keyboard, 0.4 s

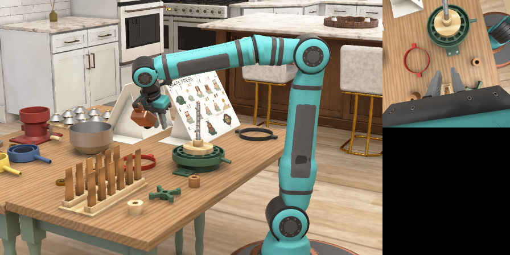R -109 589 2067, 20 92 34, 86 0 -52, 23. Camera 798, 0 28 96, 100 0 0

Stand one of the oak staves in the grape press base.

> a66 f6 s77 k7 q2 j4
